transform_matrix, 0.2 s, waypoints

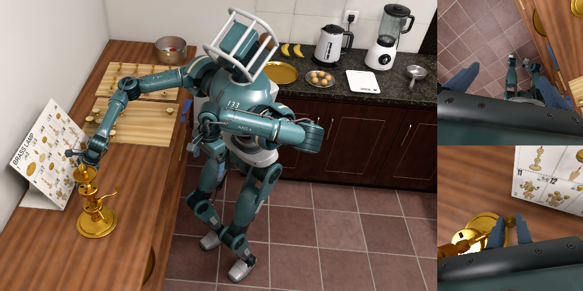R 675 -228 140, 49 -12 -86, -26 -97 -1, 21. L 382 228 443, 0 0 -100, 0 -100 0, 110. Base. Camera 992 944 1407, -49 -54 -68, -76 64 4
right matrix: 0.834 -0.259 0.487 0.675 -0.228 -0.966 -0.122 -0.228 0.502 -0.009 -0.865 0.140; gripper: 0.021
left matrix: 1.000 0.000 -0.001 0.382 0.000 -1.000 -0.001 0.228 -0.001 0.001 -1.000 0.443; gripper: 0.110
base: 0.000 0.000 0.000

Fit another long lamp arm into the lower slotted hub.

right matrix: 0.835 -0.259 0.486 0.675 -0.223 -0.966 -0.131 -0.228 0.503 0.001 -0.864 0.140; gripper: 0.035
